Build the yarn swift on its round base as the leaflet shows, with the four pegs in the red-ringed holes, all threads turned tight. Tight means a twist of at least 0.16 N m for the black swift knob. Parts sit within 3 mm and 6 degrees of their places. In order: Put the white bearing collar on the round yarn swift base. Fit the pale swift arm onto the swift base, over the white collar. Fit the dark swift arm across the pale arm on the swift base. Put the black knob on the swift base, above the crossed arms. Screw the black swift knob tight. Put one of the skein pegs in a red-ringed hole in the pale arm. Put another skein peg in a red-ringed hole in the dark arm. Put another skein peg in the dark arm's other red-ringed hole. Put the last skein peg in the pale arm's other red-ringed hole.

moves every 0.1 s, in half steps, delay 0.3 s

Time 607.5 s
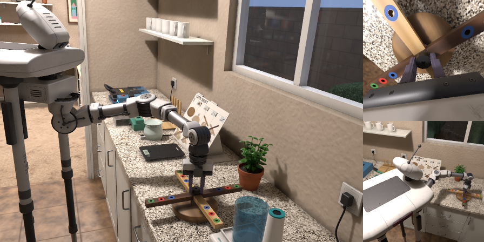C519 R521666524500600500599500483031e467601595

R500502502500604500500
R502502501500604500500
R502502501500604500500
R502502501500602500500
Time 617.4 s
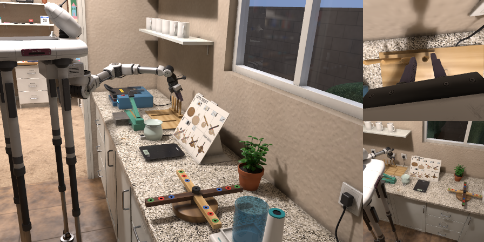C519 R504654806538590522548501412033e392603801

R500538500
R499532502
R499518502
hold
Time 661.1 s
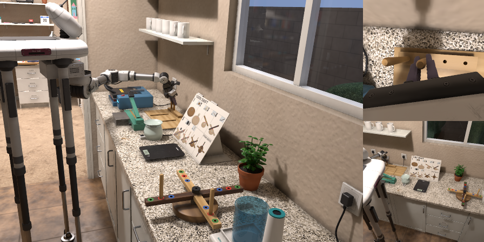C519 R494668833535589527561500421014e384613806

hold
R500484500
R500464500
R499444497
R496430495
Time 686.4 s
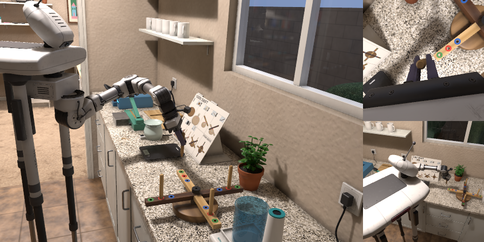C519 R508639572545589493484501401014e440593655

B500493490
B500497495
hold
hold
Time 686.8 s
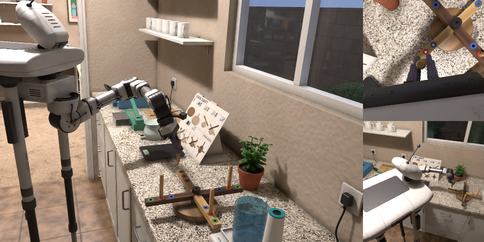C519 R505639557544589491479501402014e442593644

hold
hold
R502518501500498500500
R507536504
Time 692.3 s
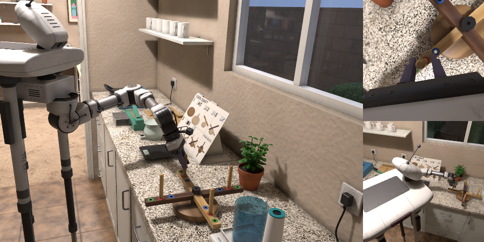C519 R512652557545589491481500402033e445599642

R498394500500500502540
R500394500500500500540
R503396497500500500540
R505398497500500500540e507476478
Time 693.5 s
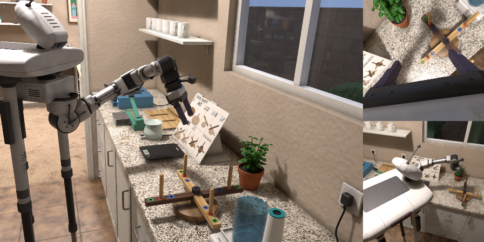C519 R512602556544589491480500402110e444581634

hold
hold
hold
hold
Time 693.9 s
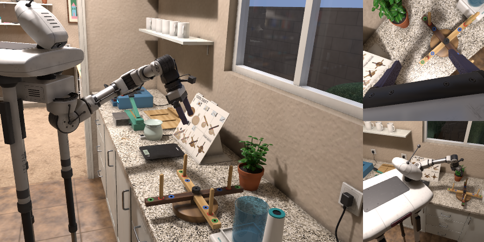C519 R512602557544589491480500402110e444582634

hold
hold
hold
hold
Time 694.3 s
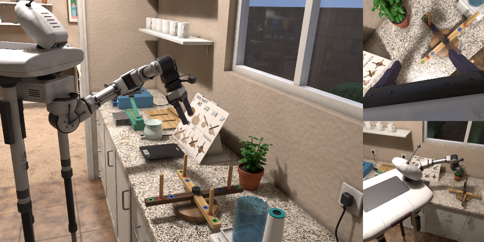C519 R512602557544589491480500402110e444582634

done
